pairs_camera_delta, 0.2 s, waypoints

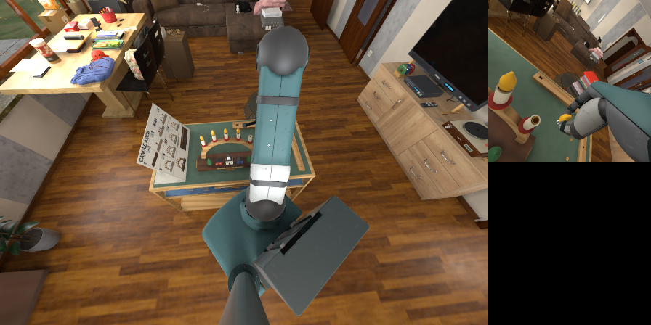R 79 -186 910, 3 51 86, 3 -86 51, 4, tips 15 33 124, 16 59 125, 7 44 63. Base. Camera 1709, 0 -50 -87

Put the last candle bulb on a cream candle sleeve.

position x=-28 y=+7 z=-20 rotation rx=-0.5 ry=-1.8 rz=-3.2 grip=-4 thumb thumb_x=+2 thumb_y=+15 thumb_z=-5 index index_x=+2 index_y=-15 index_z=-6 middle middle_x=+0 middle_y=+1 middle_z=+0 | base forward=+0 left=+0 turn_left=+0.0
